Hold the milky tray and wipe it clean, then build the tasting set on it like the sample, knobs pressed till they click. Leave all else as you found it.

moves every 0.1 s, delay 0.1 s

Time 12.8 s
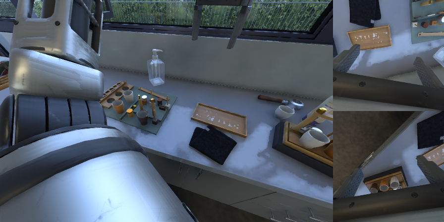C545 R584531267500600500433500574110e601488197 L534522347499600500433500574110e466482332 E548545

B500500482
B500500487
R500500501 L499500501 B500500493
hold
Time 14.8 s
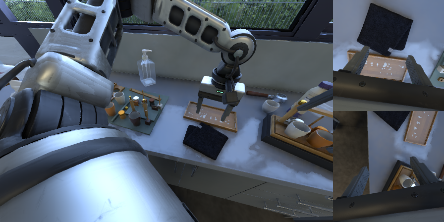C545 R582550291492595531499469595080e604495204 L539577318499600500408500540075e477497341 E548545

R498515518506515507496 L501526495
R498515519506515508500 L500514499
R498514519506515509495
R498514518506515509500 L500500500
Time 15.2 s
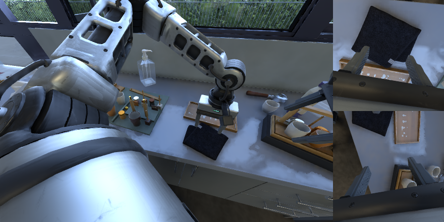C545 R581557299490590542525462589071e605498207 L540587316499600500407500537075e480501342 E548545

R498515518506514509496e500504508
R498515518506514509500
R498514518506514510496
R498515518505514511500
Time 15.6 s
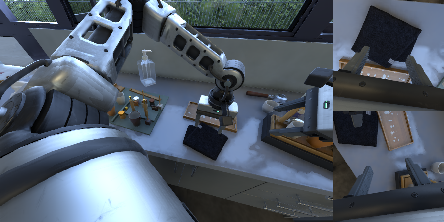C545 R580564307488585552549460577063e606501211 L540587316500600500407500537075e480501342 E548545

R498514519505514511496
R498514519506513511500
R498514518506513511495
R498515517505513512500
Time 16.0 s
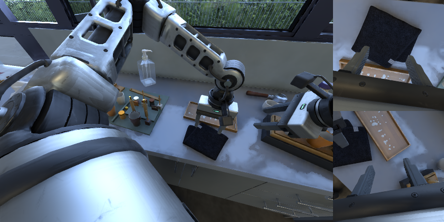C545 R579570315485578561570464562054e606505216 L540587316500600500407500537075e480501342 E548545

R499515517505512512496
R498515517505512513500
R498515517505512513496
R498516517505511513500
